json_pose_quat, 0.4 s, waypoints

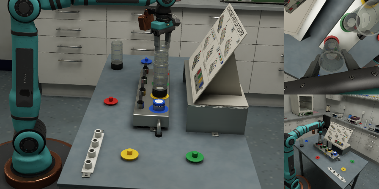R 469 426 181, 0 0 -100, -11 -99 0, 57. Base. Camera 1332 -956 753, -51 74 -44, 81 58 2
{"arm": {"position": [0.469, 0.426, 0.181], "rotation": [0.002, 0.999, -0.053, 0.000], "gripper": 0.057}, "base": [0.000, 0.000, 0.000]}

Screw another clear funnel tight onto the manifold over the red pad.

{"arm": {"position": [0.469, 0.427, 0.181], "rotation": [0.000, 0.848, -0.530, 0.003], "gripper": 0.047}}
